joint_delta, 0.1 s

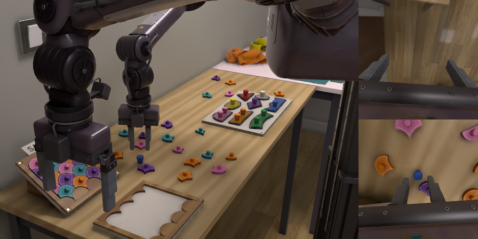R joints 79 25 -109 87 -65 -9 58, 464 -101 57, 0 0 -100, -100 -6 0, 34. L joints 129 64 -142 98 -72 14 -172, 463 410 235, 0 0 -100, -93 36 0, 110. Torso joints 841. Base. Camera 251 950 609, 9 -91 -40, -99 -10 1

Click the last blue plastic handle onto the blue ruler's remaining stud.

R492493497486508499493500 L500500500499500500500500 B500500500
